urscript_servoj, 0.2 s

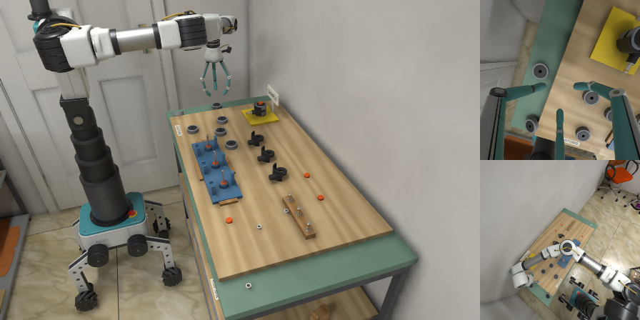R joints 96 9 -104 70 -82 78 -20, 569 87 117, 0 0 -100, -18 -98 0, 62, tips 0 -37 199, 32 19 200, -32 18 199. Torso joints 335. Base. Camera 237 -1330 782, 24 78 -59, 95 -31 -3
servoj([1.6782, 0.1570, -1.8183, 1.2248, -1.4386, 1.3699, -0.3466])
rq_move(165)
set_thumb([0.000, -0.037, 0.199])
set_index([0.032, 0.019, 0.200])
set_middle([-0.032, 0.018, 0.199])
set_torso([0.335])
set_base([0.000, 0.000, 0.0000])

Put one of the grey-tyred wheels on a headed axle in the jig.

servoj([1.6782, 0.1586, -1.8179, 1.2272, -1.4384, 1.3692, -0.3465])
rq_move(164)
set_thumb([0.000, -0.038, 0.199])
set_middle([-0.033, 0.018, 0.199])
set_base([0.006, 0.038, -0.0122])
